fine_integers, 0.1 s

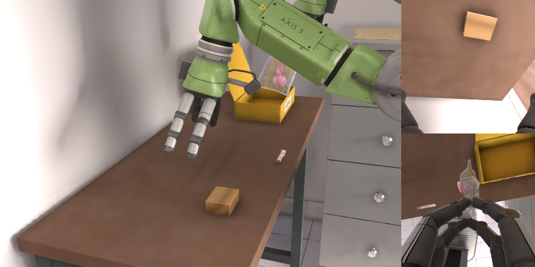R 585 -57 990, 24 4 -97, 16 -99 0, 0, tips 18 -4 147, 18 11 147, -18 4 147, -18 -6 147. L 571 355 893, 18 20 -96, -48 87 8, 126, tips 18 101 127, 18 -102 129, -18 -101 130, -18 102 129. Base. Camera 91 890 1175, 61 -71 -35, -77 -64 -3
58455,-5730,98973,-30914,-2476,-3758,0,1834,-394,14716,1842,1140,14745,-1842,362,14721,-1842,-584,14713,57061,35462,89294,-7130,28151,2129,12610,1842,10086,12738,1842,-10166,12898,-1842,-10053,12977,-1842,10248,12878,0,0,0

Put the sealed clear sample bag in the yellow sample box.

58481,-5770,98931,-30908,-2476,-3744,0,1851,2009,13241,1842,-2392,12609,-1842,-2935,12460,-1842,2636,12535,57084,35433,89291,-7132,28152,2140,12610,1842,10091,12732,1842,-10221,12844,-1842,-10243,12789,-1842,10262,12905,2699,-5149,77
